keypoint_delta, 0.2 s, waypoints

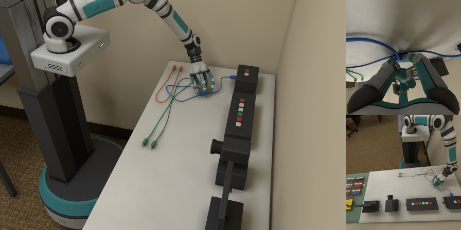R 160 986 1329, 25 80 -55, 60 -58 -56, 49, tips 0 28 100, 9 -2 146, 20 28 147, -20 28 147, -21 -14 149. Base. Camera 1012, 0 66 75, 100 0 0

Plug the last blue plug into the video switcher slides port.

R500500500500500500499499500t500500500i489499494m499500499r500500500l510503496 B500501500
